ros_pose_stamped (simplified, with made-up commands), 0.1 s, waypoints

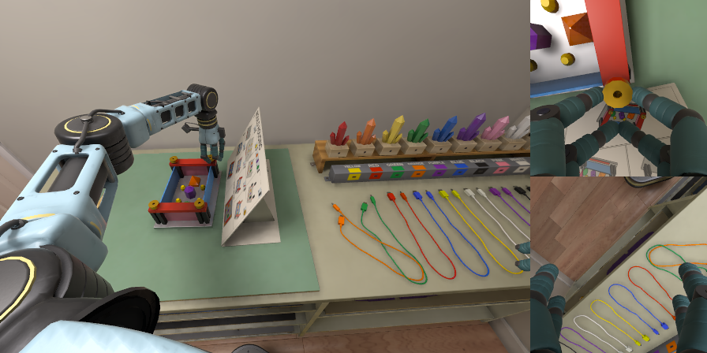R 431 -339 274, 0 0 -100, 24 97 0, 112, tips 19 -66 131, 19 66 131, -19 66 131, -19 -66 131. L 565 458 120, 1 0 -100, 95 31 1, 22, tips 19 18 132, 19 -20 131, -19 -7 127, -19 7 127. Base. Head 27 45. Camera 126 37 603, 63 32 -71, 45 -89 0
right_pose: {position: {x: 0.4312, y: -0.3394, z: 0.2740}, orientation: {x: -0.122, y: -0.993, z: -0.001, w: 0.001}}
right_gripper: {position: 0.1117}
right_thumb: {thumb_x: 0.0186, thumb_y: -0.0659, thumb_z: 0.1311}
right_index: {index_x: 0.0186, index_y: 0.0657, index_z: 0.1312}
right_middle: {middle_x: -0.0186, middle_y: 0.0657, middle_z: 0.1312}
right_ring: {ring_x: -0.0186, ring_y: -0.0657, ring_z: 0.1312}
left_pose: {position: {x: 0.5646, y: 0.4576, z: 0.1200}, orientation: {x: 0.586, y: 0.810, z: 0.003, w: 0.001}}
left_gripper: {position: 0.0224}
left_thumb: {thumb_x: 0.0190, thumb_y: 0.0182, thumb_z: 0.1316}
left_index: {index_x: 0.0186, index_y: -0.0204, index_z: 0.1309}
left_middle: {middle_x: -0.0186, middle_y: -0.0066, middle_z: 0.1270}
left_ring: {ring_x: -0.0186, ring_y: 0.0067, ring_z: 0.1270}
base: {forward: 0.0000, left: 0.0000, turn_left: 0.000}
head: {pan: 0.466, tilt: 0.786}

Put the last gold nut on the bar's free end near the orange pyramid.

right_pose: {position: {x: 0.4312, y: -0.3391, z: 0.2740}, orientation: {x: -0.122, y: -0.993, z: -0.002, w: 0.002}}
left_pose: {position: {x: 0.5664, y: 0.4582, z: 0.1181}, orientation: {x: 0.533, y: 0.846, z: -0.002, w: 0.001}}
left_gripper: {position: 0.0077}
left_thumb: {thumb_x: 0.0190, thumb_y: 0.0166, thumb_z: 0.1310}
left_index: {index_x: 0.0186, index_y: -0.0178, index_z: 0.1298}
left_ring: {ring_x: -0.0186, ring_y: 0.0066, ring_z: 0.1269}
base: {forward: -0.0005, left: 0.0006, turn_left: 0.000}
head: {pan: 0.477, tilt: 0.786}
